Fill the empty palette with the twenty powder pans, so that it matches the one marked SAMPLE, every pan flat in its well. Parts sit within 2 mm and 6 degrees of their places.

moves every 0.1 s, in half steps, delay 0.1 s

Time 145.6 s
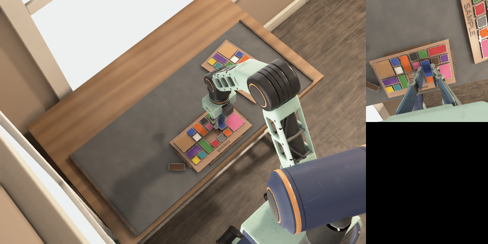C564 R505875427500600500575500566023e532734381

R500506500
hold
hold
R500500500500500500510
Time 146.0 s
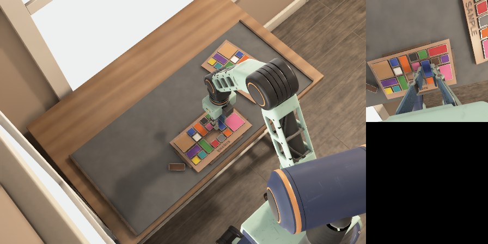C564 R505876427500600500575500566023e532735382

R500500500500500500509
hold
hold
hold
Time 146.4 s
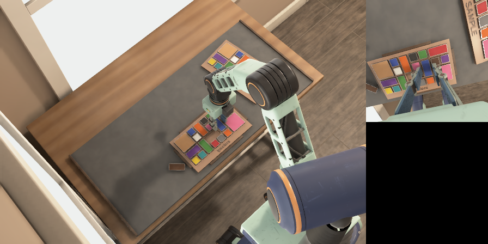C564 R505876427500600500575500566034e532735382

hold
hold
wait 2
R500496500500498500500
R497488496
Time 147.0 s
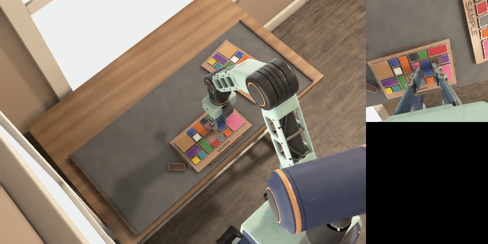C564 R505876427500600500575500566033e532735382

R487482486500490500500
R474480471500482500500
R456484454500474500500
R443490440500466500500
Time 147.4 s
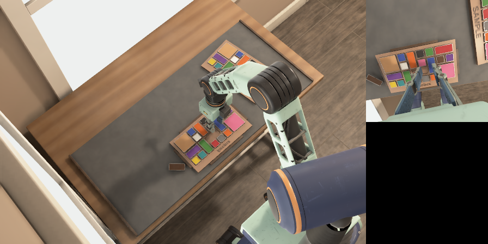C564 R501872423500600500568500573033e533733379

R438496433500462500500
R436500433500462500500
R436500435498462500500
R436500433498462500500
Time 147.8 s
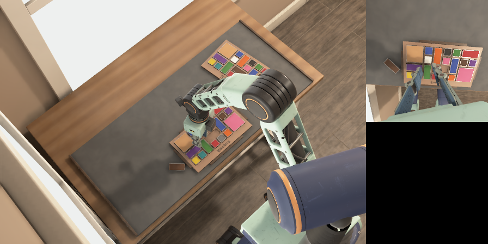C564 R487872408500600501545499589033e529732373

R438502433500462500500
R438504435500464500500
R444508442498466500500
R454510452498470500500
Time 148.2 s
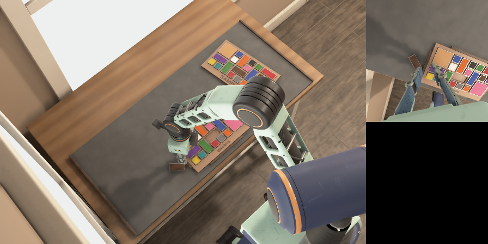C564 R473872394501600500518499598033e524733370

R471510469498480500500
R485506487500488502500
hold
hold
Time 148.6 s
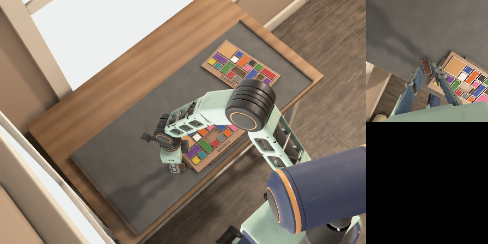C564 R468874389500600500504500600033e519735369

hold
R500512500
R500524498
R500524500
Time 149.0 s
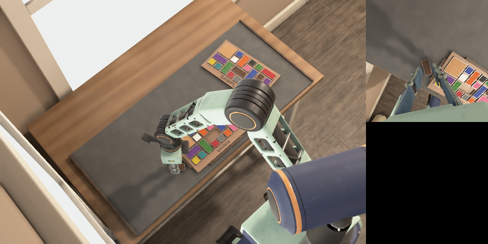C564 R468876388500600500504500600033e519735370

R500514500
R500506500
R500502500
hold
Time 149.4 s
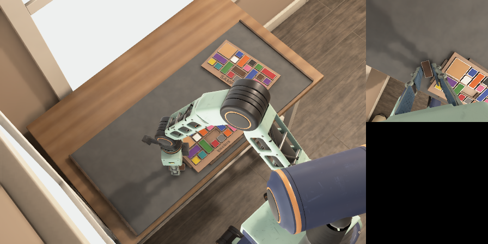C564 R468879388500600500504500600033e517737371

hold
R500500500500500500487
hold
hold
hold
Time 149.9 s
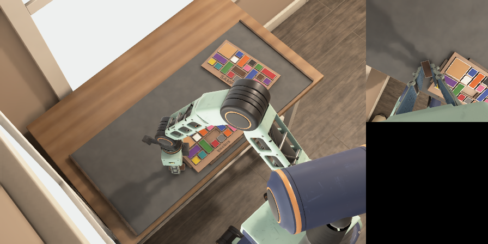C564 R468879388500600500504500600024e517737371

hold
R500500500500500500494
hold
hold
R500490500
